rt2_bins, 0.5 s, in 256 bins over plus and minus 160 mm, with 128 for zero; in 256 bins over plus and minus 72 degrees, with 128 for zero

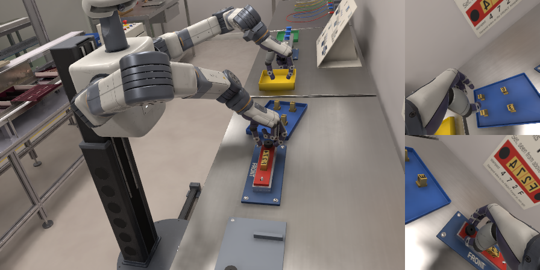R 522 -82 56, 2 -2 -100, 99 14 2, 32, tips 15 23 124, 24 70 125, 6 70 125, -10 40 66, -22 40 59. L 541 177 161, 0 0 -100, -100 1 0, 22, tips 15 -21 124, 15 -73 125, 6 -43 74, -10 -40 66, -21 -39 60. Base. Camera 639 -942 612, -30 81 -51, 95 27 -14

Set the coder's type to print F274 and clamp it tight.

0 128 128 128 127 130 197 171 128 128 128 128 128 128 128 128 128 128 128 128 128 128 129 128 128 128 128 128 128 197 128 128 128 128 128 128 128 128 128 128 128 128 128 128 128 128 128 128
